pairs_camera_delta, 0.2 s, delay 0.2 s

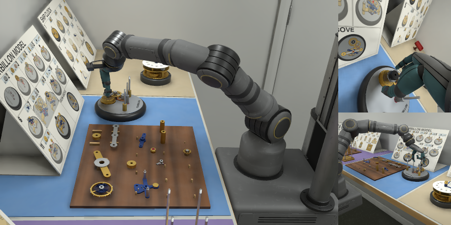R -205 -73 1254, -6 88 48, -33 -47 82, 33, tips 13 13 104, 9 80 104, 6 37 62. Base. Camera 1477, 6 -88 -47

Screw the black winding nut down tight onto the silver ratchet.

position x=-2 y=+0 z=+19 rotation rx=-0.2 ry=+2.5 rz=+1.5 grip=-6 thumb thumb_x=+0 thumb_y=+0 thumb_z=+0 index index_x=+3 index_y=-13 index_z=+1 middle middle_x=+0 middle_y=+0 middle_z=+0
